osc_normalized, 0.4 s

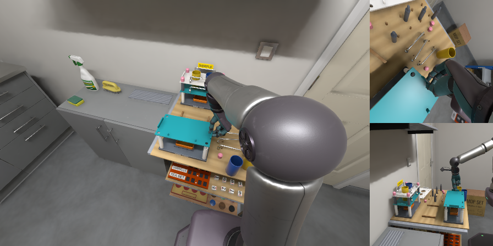R 438 170 1003, -19 37 -91, 8 -92 -39, 1, tips 16 37 124, 23 55 125, 3 53 124, -10 44 56, -21 38 54. Base. Camera 17 177 1517, 64 19 -75, 28 -96 0

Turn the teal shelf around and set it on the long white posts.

[0.000, 0.003, -0.036, -0.024, -0.004, -0.002, 1.00, 0.000, 0.000, 0.000, 0.000, 0.000, 0.000, 0.000, 0.000, 0.000, 0.000, 0.000, 0.000, 0.000, 0.000, 0.000, 0.000, 0.000, 0.000]
